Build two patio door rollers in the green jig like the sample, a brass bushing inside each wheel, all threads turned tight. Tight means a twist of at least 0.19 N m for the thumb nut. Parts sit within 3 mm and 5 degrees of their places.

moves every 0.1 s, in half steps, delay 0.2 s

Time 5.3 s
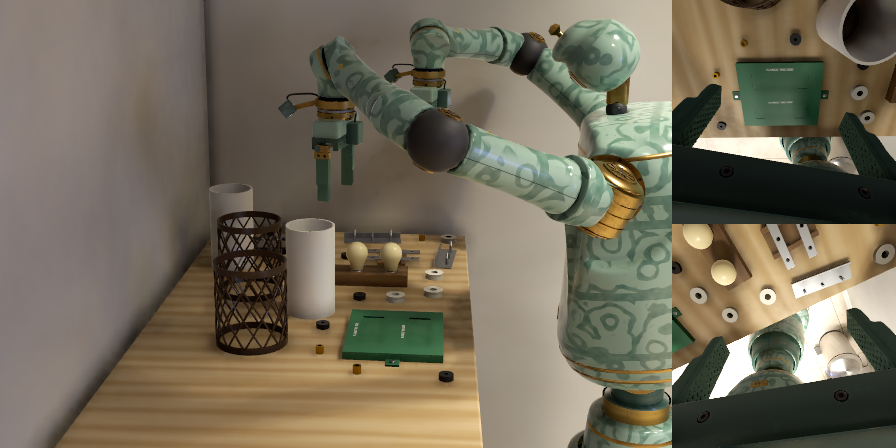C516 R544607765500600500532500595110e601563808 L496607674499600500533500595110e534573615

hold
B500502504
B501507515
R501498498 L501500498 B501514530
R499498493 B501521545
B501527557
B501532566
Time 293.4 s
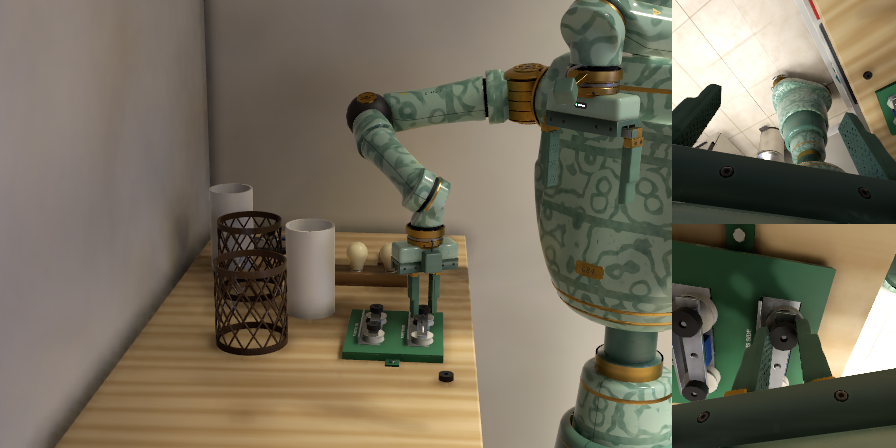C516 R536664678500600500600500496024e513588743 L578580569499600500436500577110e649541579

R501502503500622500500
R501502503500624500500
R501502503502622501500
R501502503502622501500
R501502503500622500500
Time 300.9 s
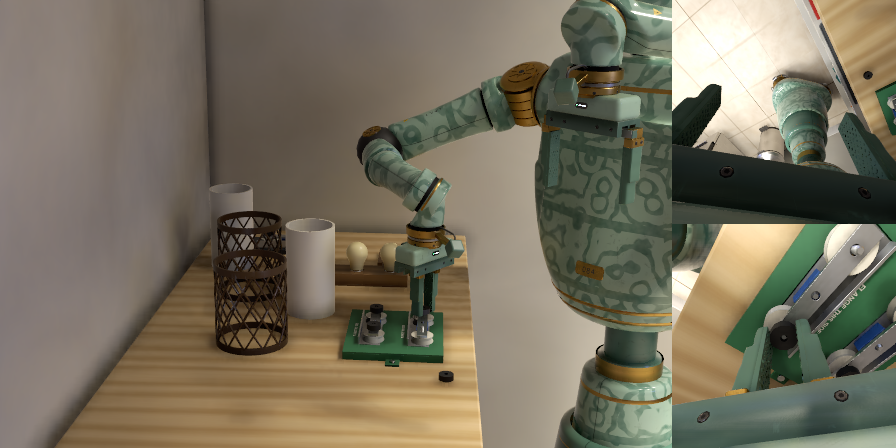C516 R536664678500600500424500435023e518605748 L578580569499600500436500577110e649541579

R501504503500544500500
R501504503500572500500
R501504503502594501500
R501504503502570501500
R502504501500520500511
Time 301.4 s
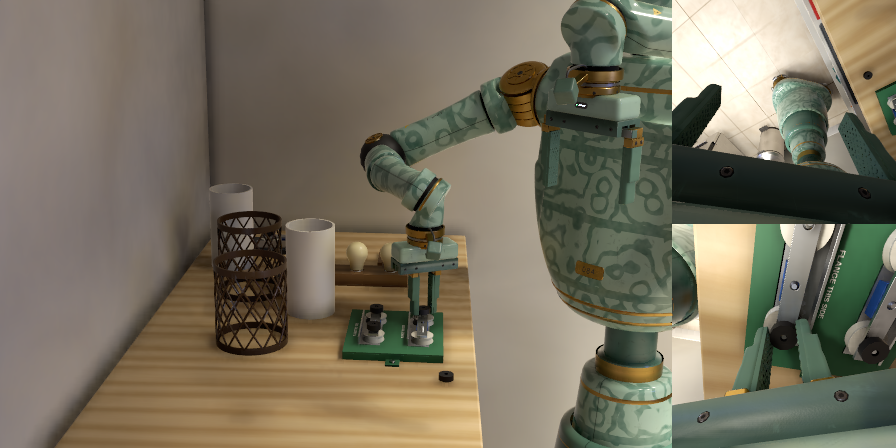C516 R536664678500600500401500485023e521609749 L578580570499600500436500577110e649541579

R502502501500456500500
R502500501500404500500
R500496500500380500500
R500496500501376498500
R500498500501376498500
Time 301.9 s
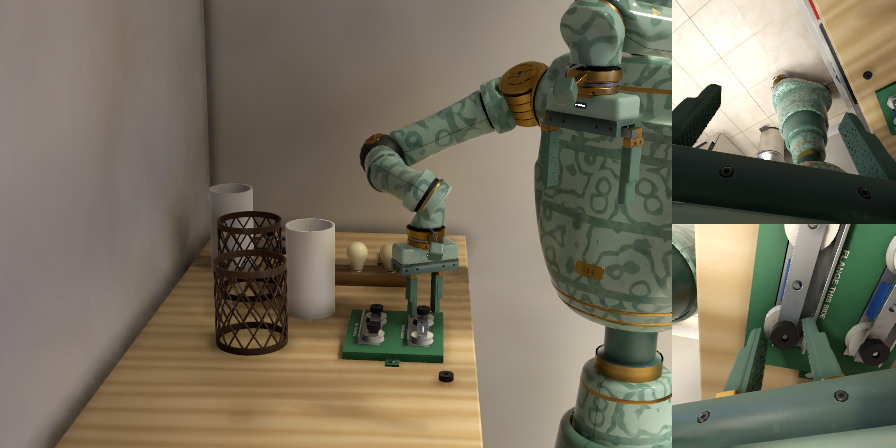C516 R536664678500600500416500445034e519606748 L578580570499600500436500577110e649541579

R500498500498374499500
R500498500498376499500
R500498500500376500500
R500498500500378500500
R502498501500376500500
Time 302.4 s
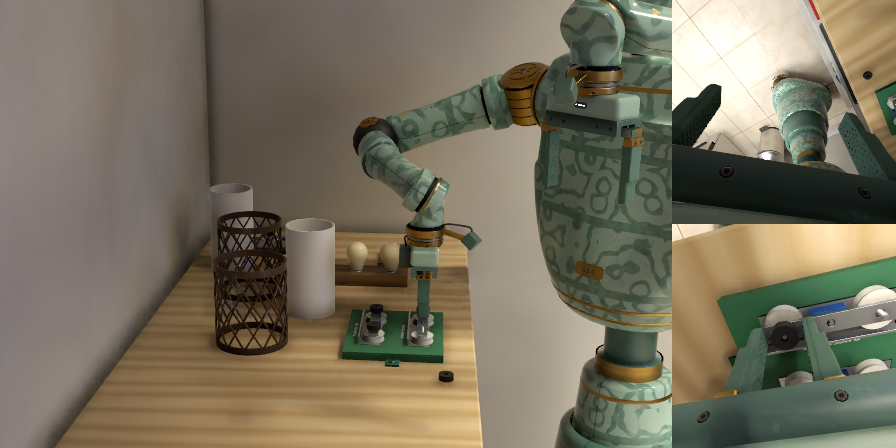C516 R536664678500600500513500401034e516598746 L578580570499600500436500577110e649541579

R502500501500376500500
R502500501500376500500
R500498500500376500500
R500498500501384498500
R500498500501426498500
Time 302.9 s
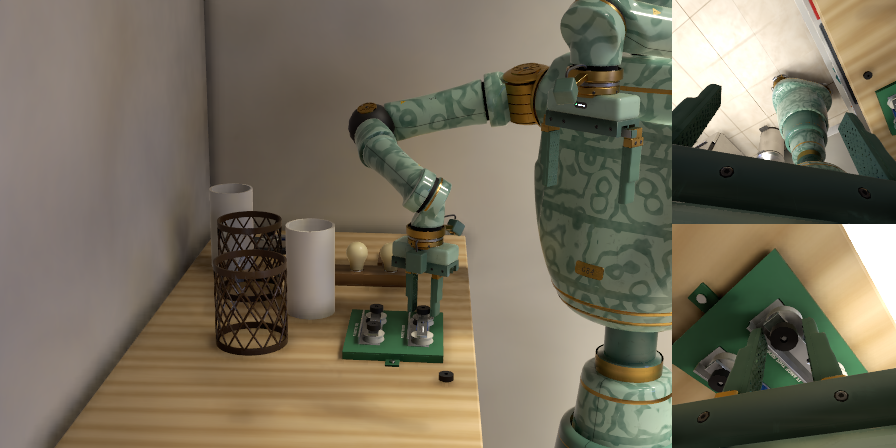C516 R536664678500600500598500479034e514590744 L578580570499600500436500577110e649541579

R500500500500470500500
hold
hold
R502498501500546500483
R502496501500592500500e503516508
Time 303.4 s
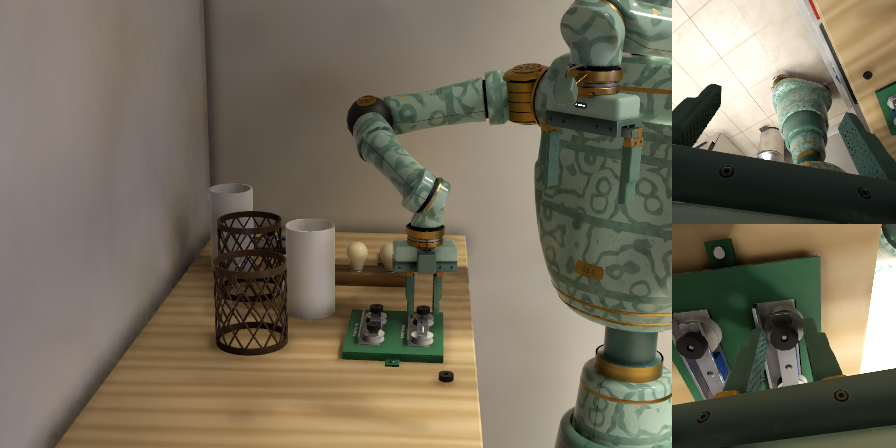C516 R536664678500600500600500499034e513588743 L578580570499600500436500577110e649541579

R501498503500614500500
R499500502500614500500
R501500503500614500500
R501500503499608502500
R501500503500584500500
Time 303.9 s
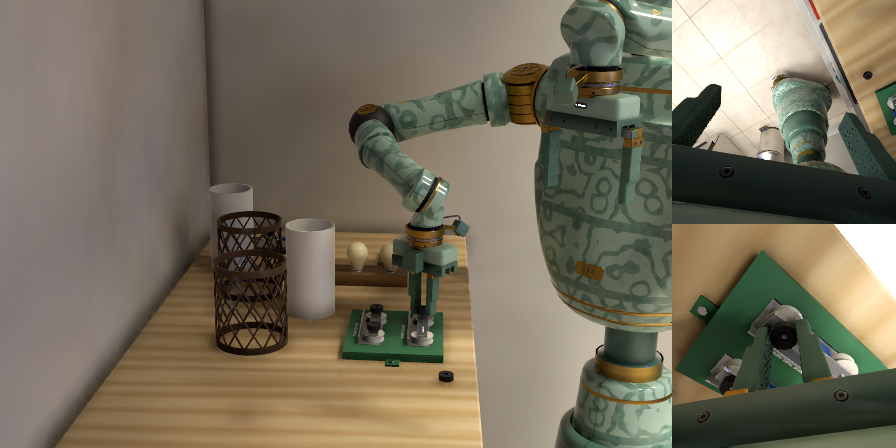C516 R536664678500600500561500421024e515594745 L578580570499600500436500577110e649541579

R501500503500556500500
R501500503500542500500
R501500503500538500500
R502500501500486500500
hold
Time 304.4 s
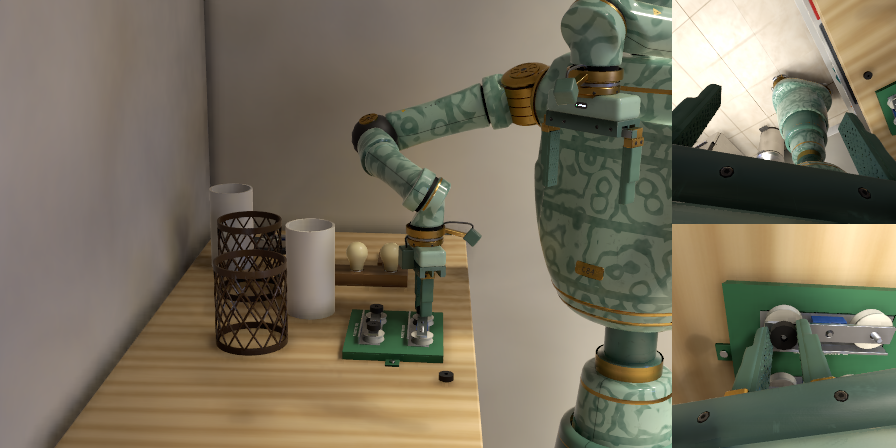C516 R536664678500600500511500401024e516598747 L578580569499600500436500577110e649541579

hold
hold
R499498502
R499500502500506500490
R499500502500520500500
R499500502500532500500
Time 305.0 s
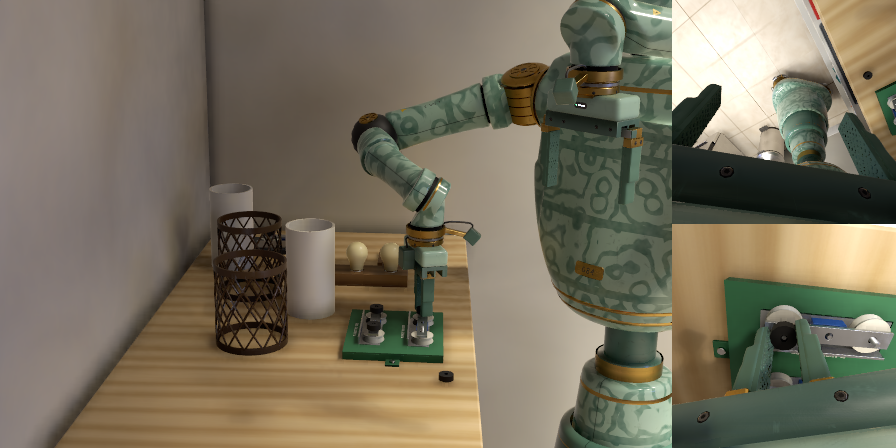C516 R536664678500600500523500403023e516598746 L578580569499600500436500577110e649541579

R499500502500536500500
R499500502500532500500
R499500502500524500500
R499500502500516500500
R501500503500514500500
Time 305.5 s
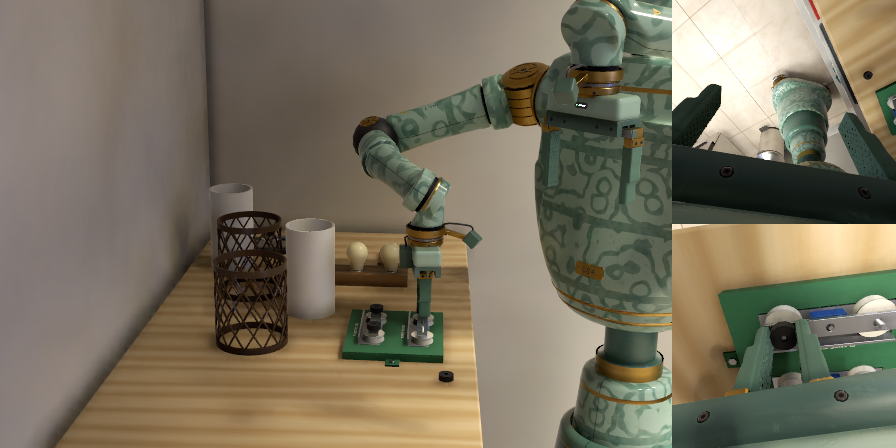C516 R536664678500600500498500400022e516599747 L578580569499600500436500577110e649541579

R500500500500500500500
hold
hold
hold
hold
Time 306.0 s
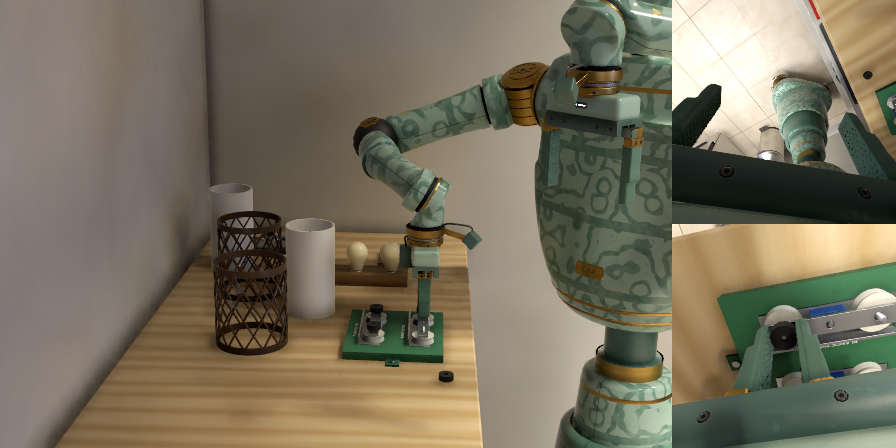C516 R536664678500600500496500400022e516600747 L578580570499600500436500577110e649541579

R499500502500498500512
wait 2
R502488501
R503474499500500500510
R502468490500496500500
R502470475500488500500
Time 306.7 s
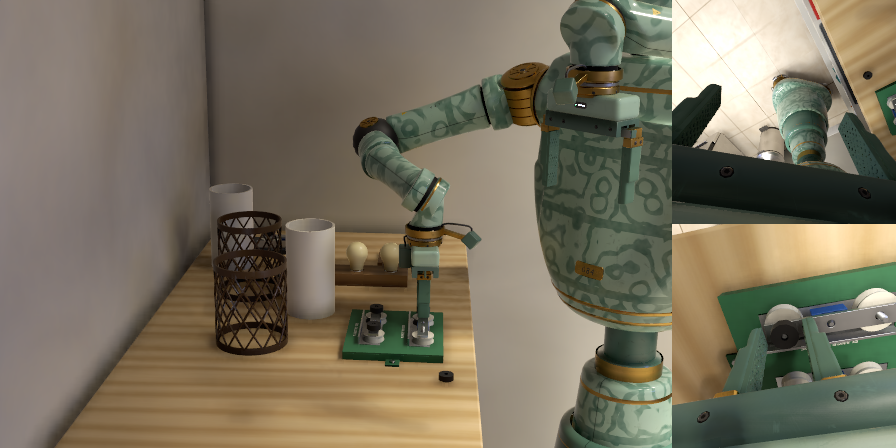C516 R536661678500600500496500400044e516599747 L578580570499600500436500577110e649541579

R506474446500466500500
R509478414500440500500
R511484402500424500500
R511490406500420500500
R512494413499418502500
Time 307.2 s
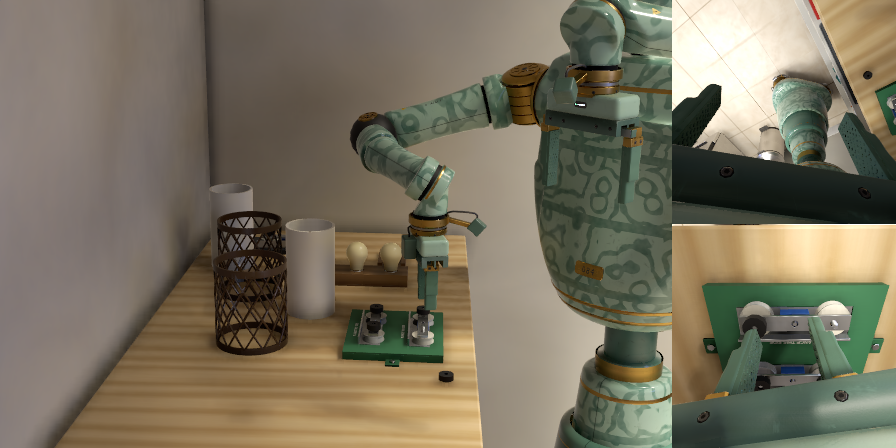C516 R538655662500600500534500406044e515594730 L578580570499600499436500577110e649541579

R510498417497418501500
R510502417498418499500
R509504414498418499500
R509512410499422502500
R510520413499432502500
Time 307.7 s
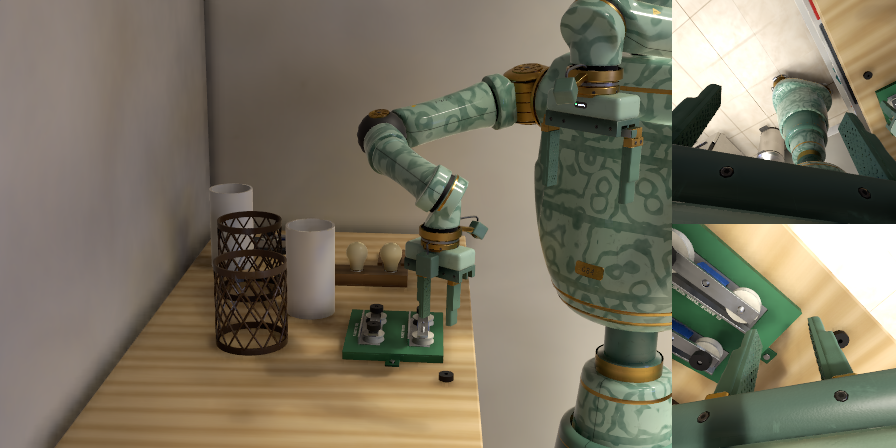C516 R540655642500600501585500447044e520589708 L578580570499600499436500577110e649541579

R508526433498450499500
R505528463498474499500
R501522487497490501500
R501510498
hold
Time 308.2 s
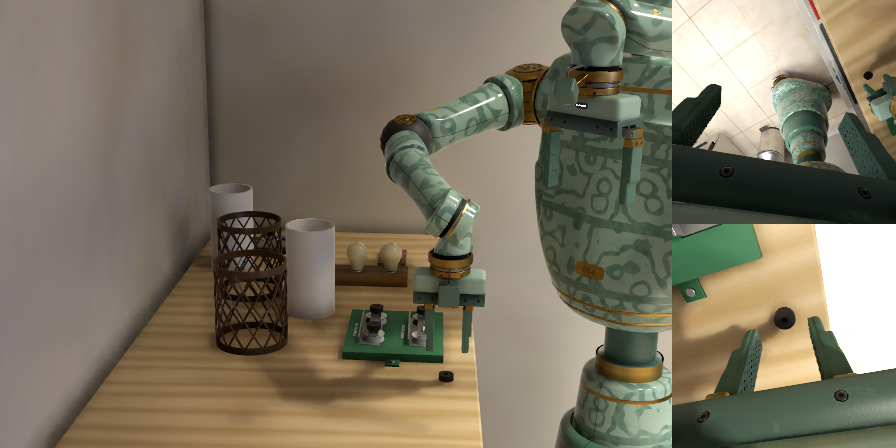C516 R542661625500600500599500489044e529590694 L578580569499600500436500577110e649541579

hold
R498524499500498500500
R498548499501496498500
R500548500
R500532500
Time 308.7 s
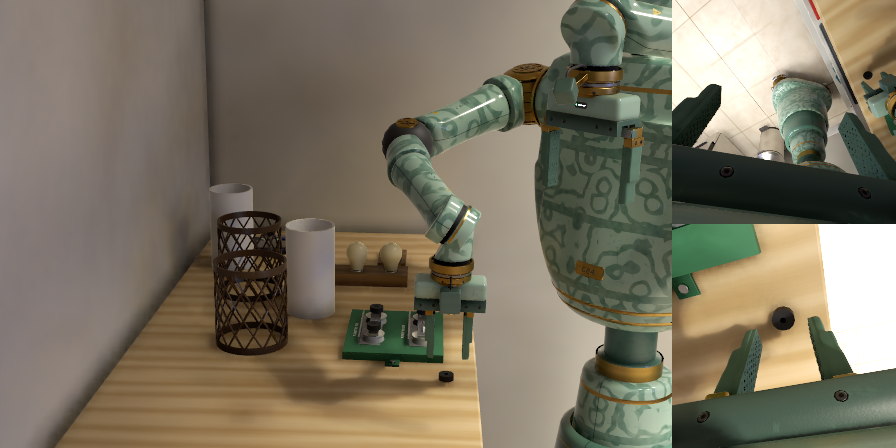C516 R542665625500600500600500491044e530593694 L578580570499600500436500577110e649541579

R500518500499500502500
R502510501499500502470
hold
hold
R499500502
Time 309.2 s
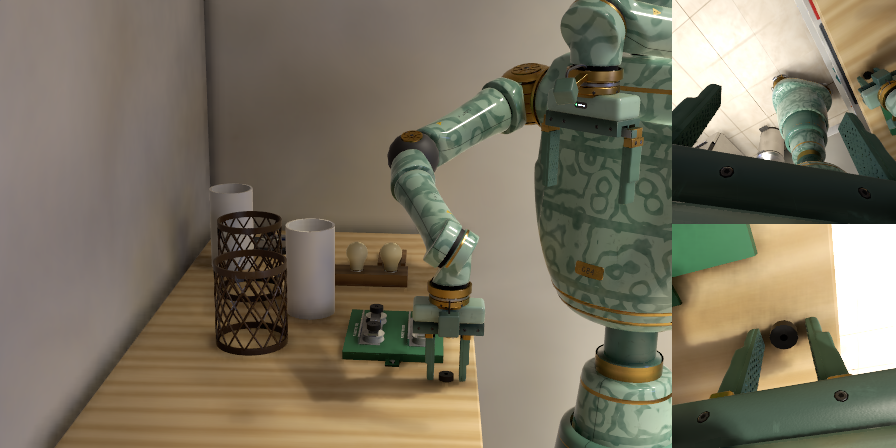C516 R542672625500600500600500491024e531596693 L578580570499600500436500577110e649541579

R499496502
R499480502500496500500
R499456502500490500500
R498430510500472500500
R494418524500454500500
R486436546501442498500
